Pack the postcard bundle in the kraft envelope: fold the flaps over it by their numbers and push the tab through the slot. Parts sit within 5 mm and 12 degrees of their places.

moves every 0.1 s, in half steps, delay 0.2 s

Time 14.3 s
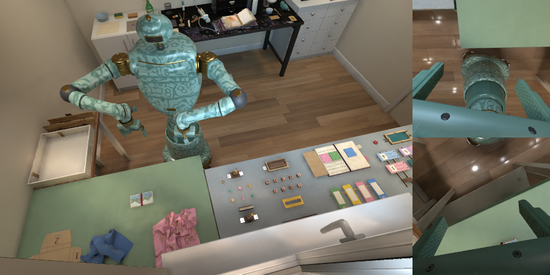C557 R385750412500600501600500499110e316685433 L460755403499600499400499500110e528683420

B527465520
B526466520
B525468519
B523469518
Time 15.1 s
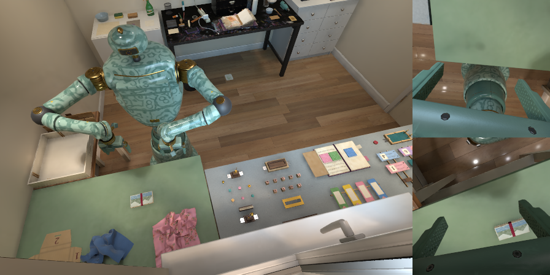C557 R368750385500600501599500511110e297685398 L444755385500600499401499489110e510683410

B519475514
B517477513
B516478513
B515480512
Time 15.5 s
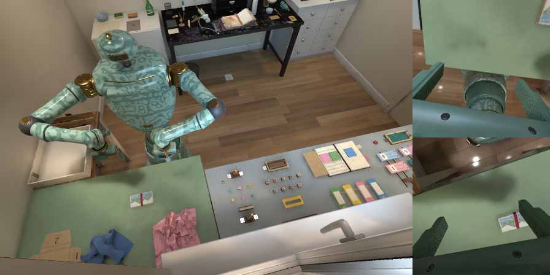C557 R362750374500600501599500515110e291685384 L438755377500600499401499485110e503683405

B514482511
B513484509
B511485508
B510487508
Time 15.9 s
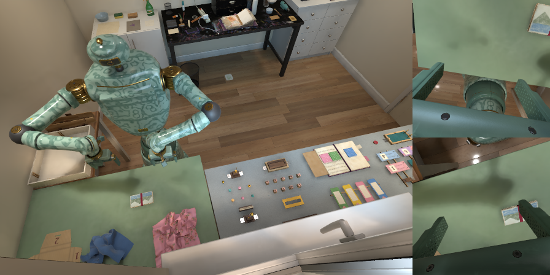C557 R359750366500600501598500518110e287685374 L434755372500600499402499482110e498683401

B508489507
B507490505
B505492504
B504495503
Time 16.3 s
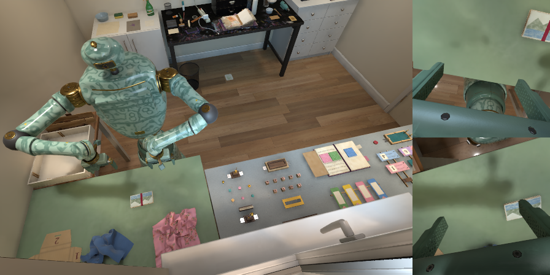C557 R356750360500600501598500520110e285685367 L432755368500600499402499480110e495683399

B503497502
hold
hold
hold
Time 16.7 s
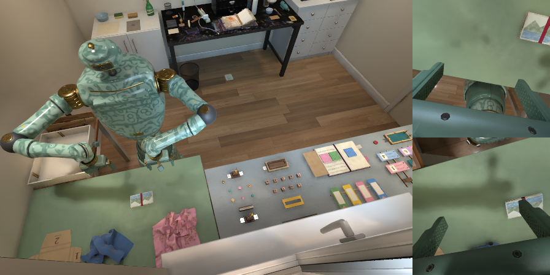C557 R356750359500600501598500521110e284685365 L431755367500600499402499479110e494683398

hold
hold
R504500502503502497500
R508502506506504495500
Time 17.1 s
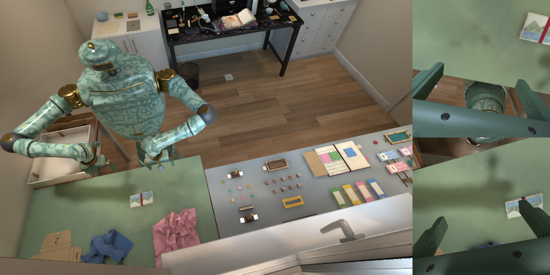C557 R356750359500600501598500521110e284685365 L431755367500600499402499479110e494683398

R513502510508504491500e498500501
R520502512511506488500e500496500
R526502512515510484500e498502501
R531502515517514480500e495508504
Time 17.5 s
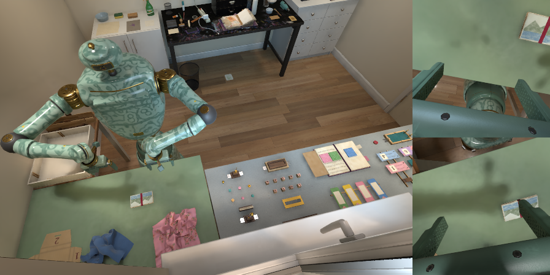C557 R359751360506600507598493517110e284685365 L431755367500600499402499479110e494683398

R540498516520518475500e491506505
R547494515523522472500e493508504
R552488511527526469500e491508505
R558480503528532465500e494508505
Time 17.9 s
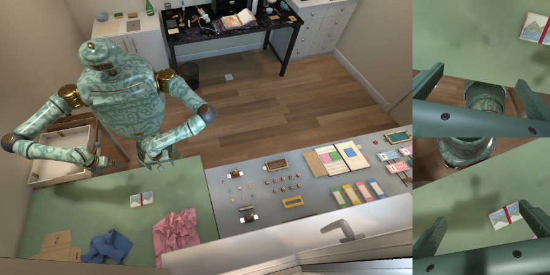C557 R367751364525595520597474502110e283686366 L431755367500600499402499479110e494683398

R563474496531538463500e494510505
R564466482534544460500e488512508
R565458465536552456500e491512508
R563450444538560455500e491512508
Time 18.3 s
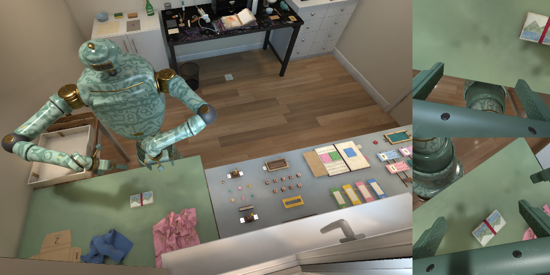C557 R380745363554579529583454468110e281688367 L431755367500600499402499479110e494683398

R552448422539566456500e491514508
R536446398540574458500e491512508
R517450372540582458500e488512510
R492460352542588459500e488514510
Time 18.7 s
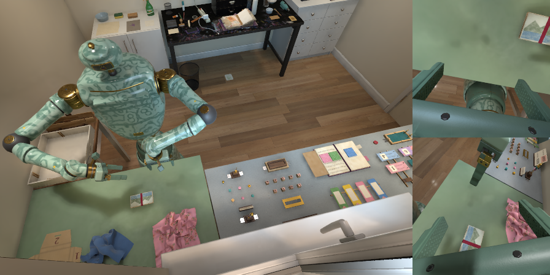C557 R391735346586550513540451423110e280690368 L431755367500600499402499479110e494683398

R463474337543592461500e488514510
R431492327543598464500
R399510326544600468500
R375516335541598471500e492510506
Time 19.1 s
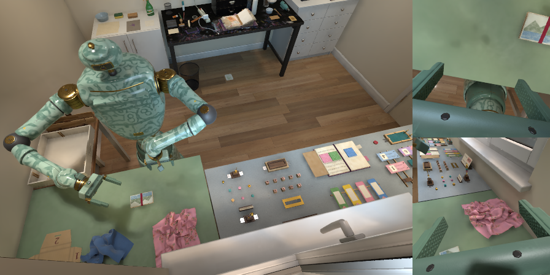C557 R385730312589529464470478407110e277693370 L431755367500600499402499479110e494683398

R363516349536592474500e498506501
R353518365536586477500e503500497
R348518383534582479500e506496495
R344526407537580479500e508498494
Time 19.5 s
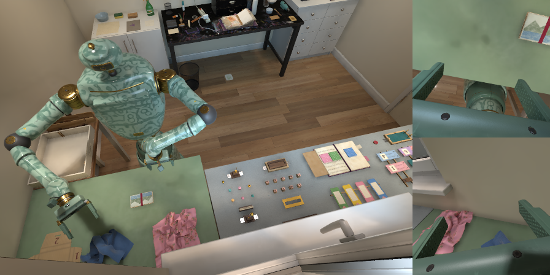C557 R357734280555532423417511446110e277694370 L431755367500600499402499479110e494683398

R348532433537578479500e509498492
R352536456539576478500e507498496
R363540478539570478500
R378544499539564478500
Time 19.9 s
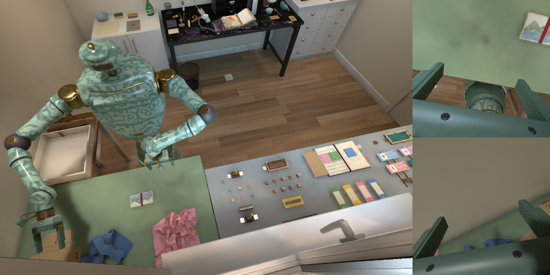C557 R325741264513550414406533504110e278693369 L431755367500600499402499479110e494683398

R394542514539560475500
R413538524539554475500
R429534534539550475500
R447530540535544476500
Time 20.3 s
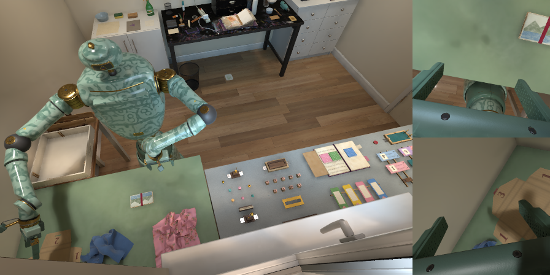C557 R301750266489572432426540554110e280692368 L431755367500600499402499479110e494683398

R458526541533538474500
R471520540530532474500
R483514538529528475500
R492510533526524478500
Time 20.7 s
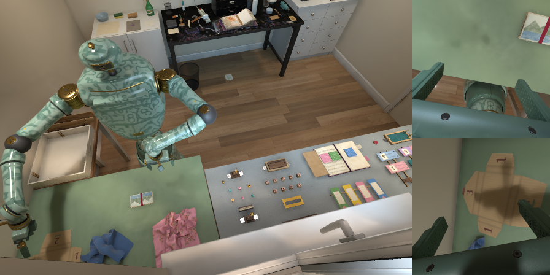C557 R292756274488589455453534581110e281692368 L431755367500600499402499479110e494683398

R498506528522520479500
R501504526517516480500
R501502523514512483500e502492499
R501500520512510487500
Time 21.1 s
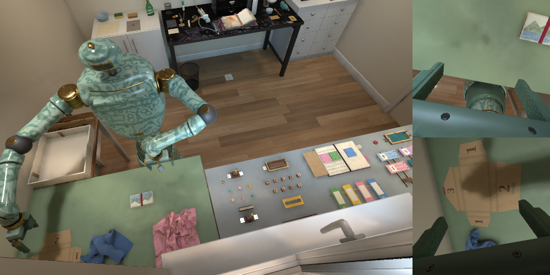C557 R291758281497596472471526592110e282692367 L431755367500600499402499479110e494683398

R503496513509508489500
R503498510506504492500
R502498506503502495500
hold
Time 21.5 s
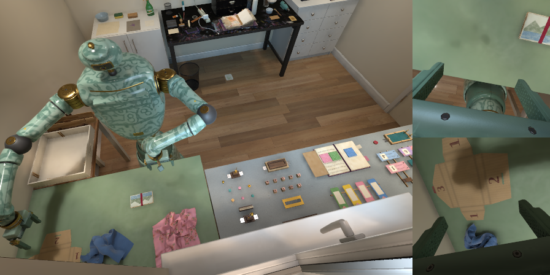C557 R291758284504598479479521595110e282691367 L431755367500600499402499479110e494683398

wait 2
L498500501
L493500504503498503500
L483500504504496507500e497500497
L474500506505496512500e492498494
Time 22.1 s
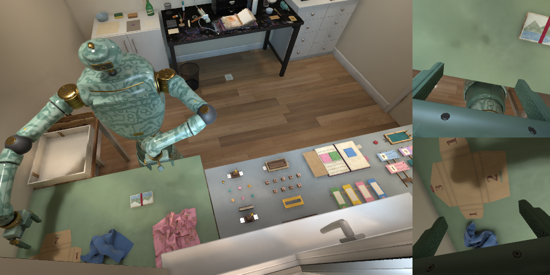C557 R291758284505598480479521596110e282691367 L430756367499600499402499479110e494683398

L464500510507494515500e491500492
L455500512510490518500e491500492
L444498514511488522500e489500491
L435494513515484527500e485500489
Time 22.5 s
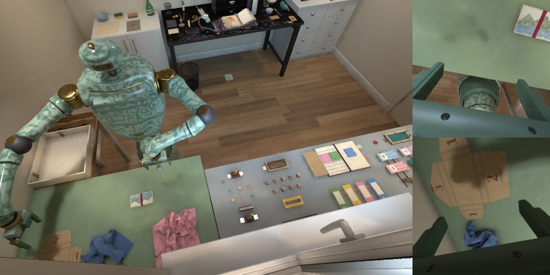C557 R291758284505598480479521596110e282691367 L424756368490599504404491474110e492683397

L427490513517480530500e485502489
L418484512519476534500e485502489
L410478511521472537500e480502486
L405470505524468537500e479502484
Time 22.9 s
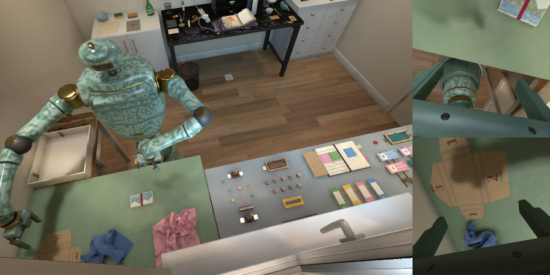C557 R291758284505598479479521596110e282691367 L409754371470594512411477460110e488683394

L400462496528462539500e476502484
L397456488532456541500e476502484
L398450476535448541500e473502484
L404446464538444541500e474504485
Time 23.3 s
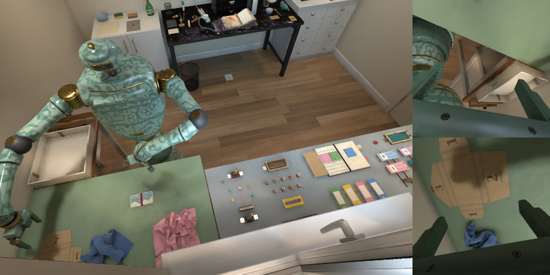C557 R291758284505598479479521596110e282691367 L389748371441579517433465435110e483683390

L411444448539440540500e471504485
L420446431541434539500e467504483
L431452417544428536500e469504485
L445460405547426534500e466504485
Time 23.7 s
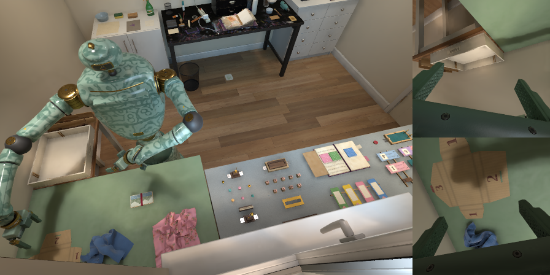C557 R291758284505598479479521596110e282691367 L369737362416555506477474406110e476683386

L461472396547422531500
L482488392547420528500
L500502392548418525500e464506489
L517518396547416521500
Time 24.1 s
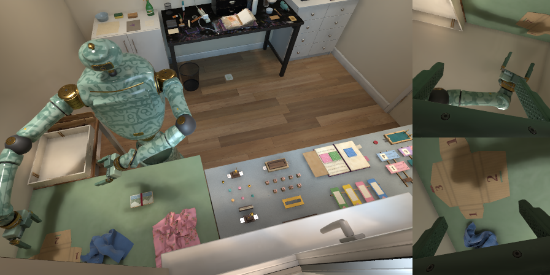C557 R291758284505598479479521596110e282691367 L358730341411537472533509406110e468683383

L534536408546416516500
L549548422544416512500
L565554434542416506500
L579556448540418500500
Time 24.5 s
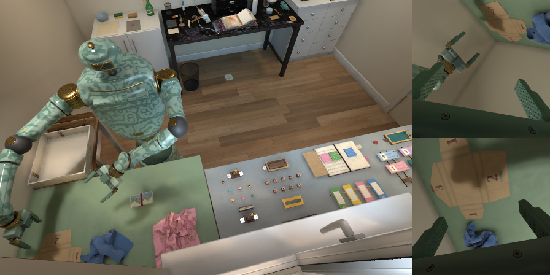C557 R291758284505598479479521596110e282691367 L363735320434541437575544450110e460684381

L588556467536422496500
L589554487535424494500
L576544503539424509500
L561534516544422523500
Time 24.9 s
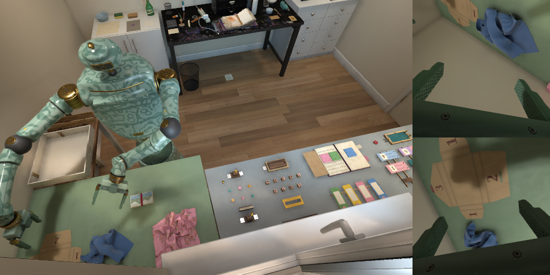C557 R291758284505598479479521596110e282691367 L380747310476560424586550513110e453683380

L549528529544424530500
L535524538543430529500e500514500
L526520543543436526500e500514500
L517516548541440523500e500510500
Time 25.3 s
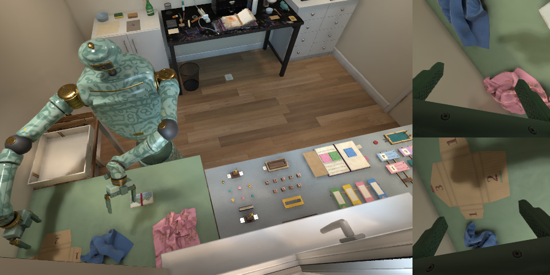C557 R291758284505598479479521596110e282691367 L393754315502580441553550569110e452686379

L510510549538446520500e500508500
L505506549536454517500e500508500
L501502547533460514500e497506500
L497500542530464511500e494506500
